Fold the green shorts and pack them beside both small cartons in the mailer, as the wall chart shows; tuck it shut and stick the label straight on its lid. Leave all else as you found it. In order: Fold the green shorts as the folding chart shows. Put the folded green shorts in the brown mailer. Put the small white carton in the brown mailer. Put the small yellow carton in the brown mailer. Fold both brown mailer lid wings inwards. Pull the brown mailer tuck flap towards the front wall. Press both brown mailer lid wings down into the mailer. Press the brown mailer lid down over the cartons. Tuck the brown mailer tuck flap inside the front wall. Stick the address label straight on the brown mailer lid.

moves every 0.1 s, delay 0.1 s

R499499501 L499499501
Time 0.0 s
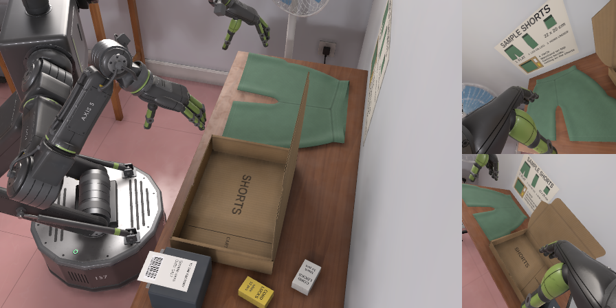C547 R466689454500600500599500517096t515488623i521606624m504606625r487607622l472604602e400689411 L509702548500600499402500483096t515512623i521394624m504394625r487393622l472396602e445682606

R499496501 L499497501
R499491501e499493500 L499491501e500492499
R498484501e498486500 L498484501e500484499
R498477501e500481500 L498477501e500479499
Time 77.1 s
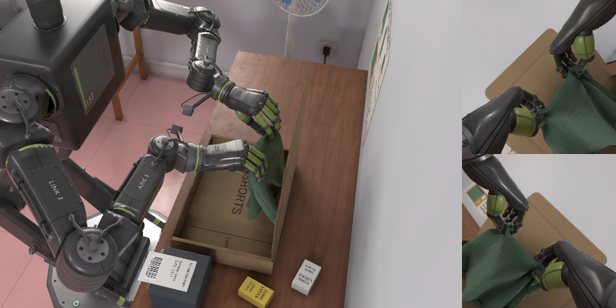C547 R513713436565575493575437519001t520545622i527561626m505560626r487553621l473555609e436684363 L522713469560576474444563553000t522456622i526439626m504442625r487448622l472446609e476701571

R502505500 L502504499500500498500
R500502500500500499500m500489495 L501502500
L500500501500500499500
R499498500
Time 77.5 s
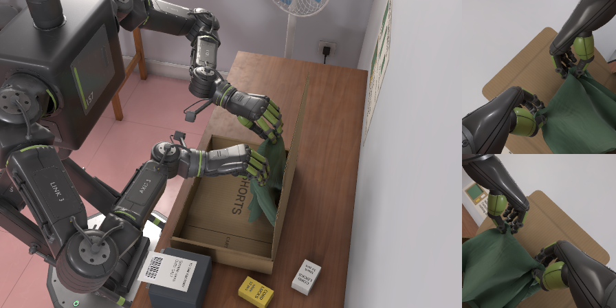C547 R515716436568573492573435519000t520545622i527561626m504560626r487553621l473555609e435686364 L523716468563573474446565553000t522456622i526439626m504442625r487448622l472446609e475702571

Ri493477491r500499500 Lm500510495
hold
Li493523490
Ri496476490
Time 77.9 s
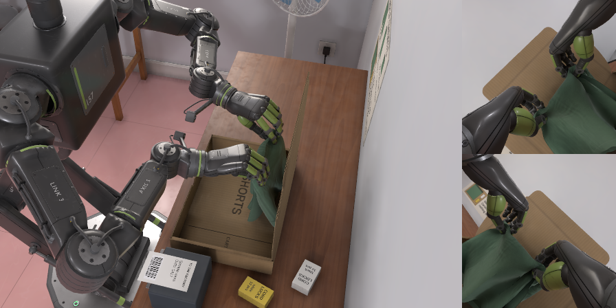C547 R515716436568573492573435519000t518545622i523562627m504559626r487553621l473555609e435686364 L523716468563573474446565553000t522456622i526439626m504442625r487448622l472446609e475702571

Rt502527485 L499499501i497525490
Ri500475490
L500499502m501508496
Lr500501500
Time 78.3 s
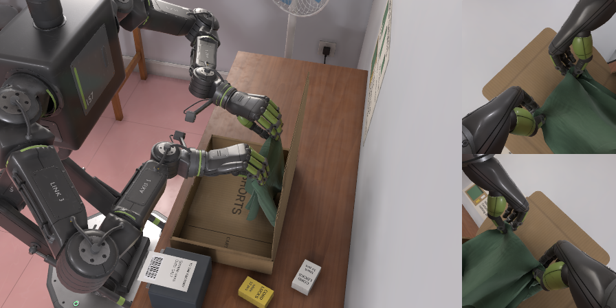C547 R515716436568573492573435520000t521546622i523561627m504558625r487552621l473555609e435686364 L523716468563573474446566553000t519454622i515439626m504444624r487448622l472446609e475702571

Rm501490496r500499500l500499500
Rt499526485 Lm501508496
Ri490479491
Rm500492496l500499500
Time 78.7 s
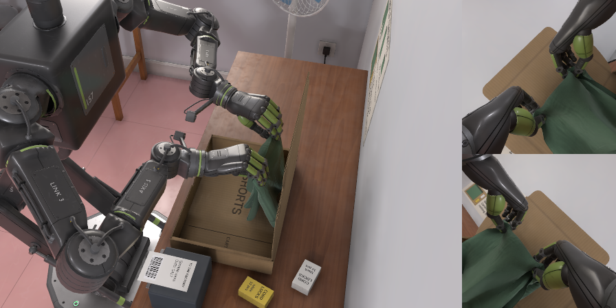C547 R515716436568573492573435519000t520547621i530559626m505556625r487552621l473554609e435686364 L523716468563573474446566553000t520455622i516439626m504444624r487449622l472446609e475702571

Ri491478491
Ri493476490
hold
hold
